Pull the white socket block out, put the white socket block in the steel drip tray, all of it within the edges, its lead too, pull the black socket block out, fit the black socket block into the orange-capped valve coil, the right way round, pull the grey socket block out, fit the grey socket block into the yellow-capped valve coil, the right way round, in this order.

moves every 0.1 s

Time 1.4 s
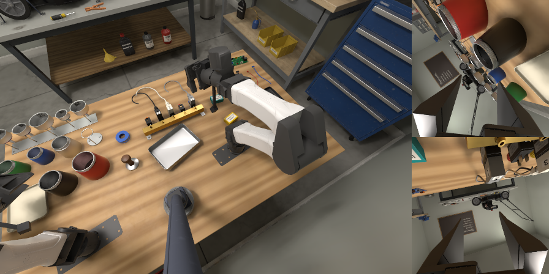C562 R487630384440542568424497435075 L360633279501546589428562468075

hold
R498501498498501499500
R496502496495501497495
R492501492491502494500
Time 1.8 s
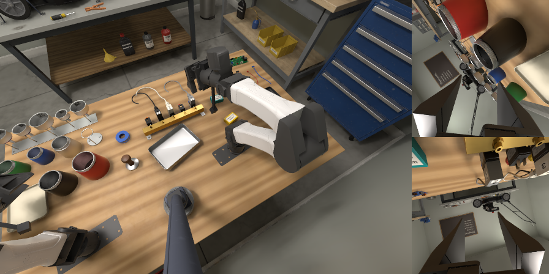C562 R486631383441546567424496435070 L360633279501546589428562468075

R489498490489502492495
R486497488487503490500
R486498487485504489496
R485499485484504488500
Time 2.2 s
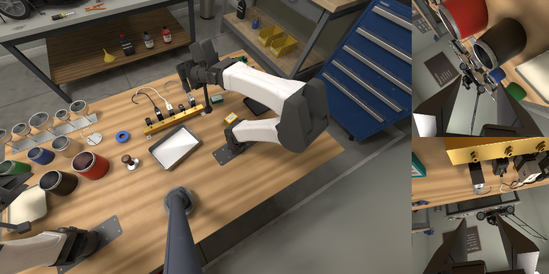C562 R481631378451565558421496439061 L360633279501546589428562468075

R485499484484504488496
R484499483484504488500
R484499484484504489496
R484499484484504488500
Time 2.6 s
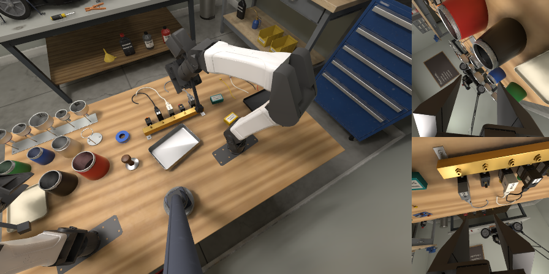C562 R476632371465582545418496443053 L360633279501546589428562468075

R484499483483504488496
R483500482483504488500
R483500480482503489497
R482501479482503489500
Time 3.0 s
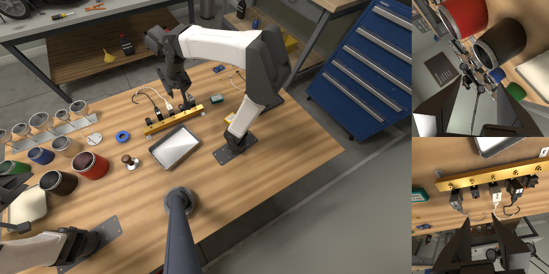C562 R470632365480595526415497447046 L360633279501546589428562468075

R482502479482503489500
R483503480484503489500
R484504480485503489500
R486505483487503491500
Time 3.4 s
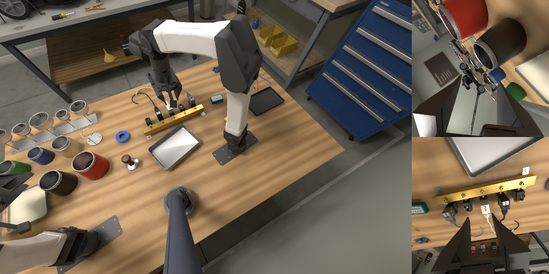C562 R465633357495600507413499451046 L360633279501546589428562468075

R488505487490503494497
R491503490493502496500
R492502493495501497500
R494502495
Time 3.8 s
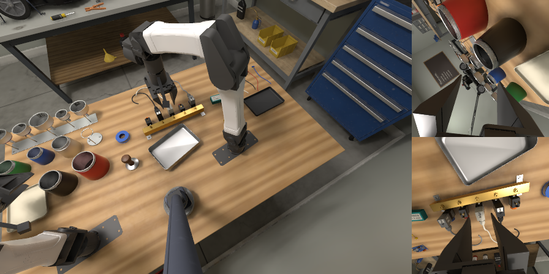C562 R463634354500600499412500453043 L360633279501546589428562468075

R495502497498501499500
hold
hold
hold
R498507503498500499500
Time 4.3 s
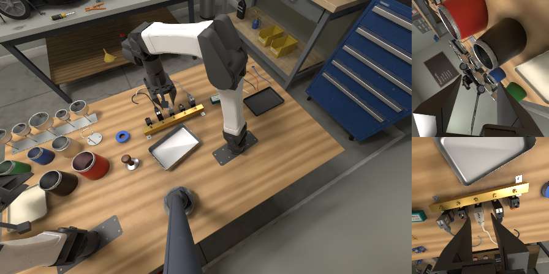C562 R462635354501600498412500453043 L360633279501546589428562468075

R499514508496500498497
R499522510495499498500
R500525512495499498500
R500525510
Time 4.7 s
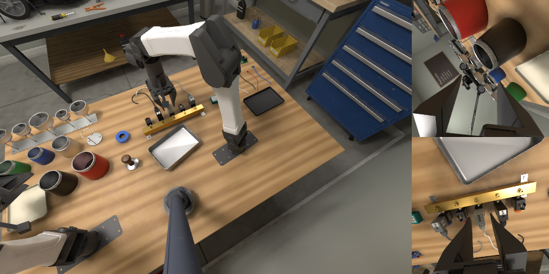C562 R462640357503600494412500453040 L360633279501546589428562468075

R501524506497499498497
R501520503
R501516501
R501512500
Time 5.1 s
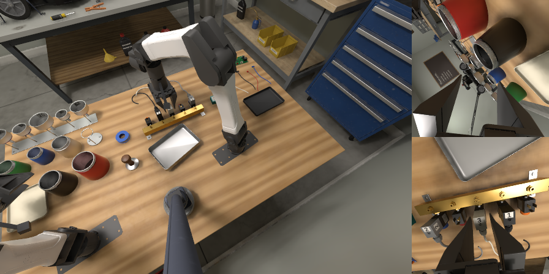C562 R462646359504600492412500452037 L360633279501546589428562468075

R501510500
hold
hold
hold
